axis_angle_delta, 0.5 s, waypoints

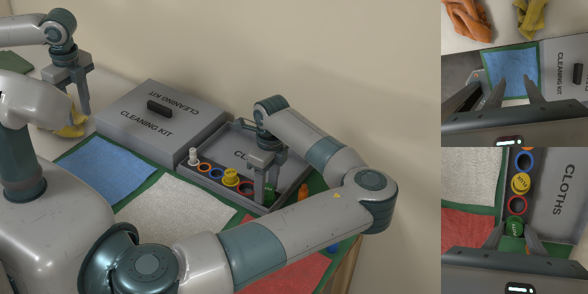R 616 -133 46, 1 0 -100, 100 0 1, 55. L 441 352 188, 0 -1 -100, 100 0 0, 49. Base. Camera -268 -618 1048, 62 44 -65, 58 -81 0

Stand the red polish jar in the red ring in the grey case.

right position: 0.2 -2.5 5.1
base: 0.0 0.0 0.0
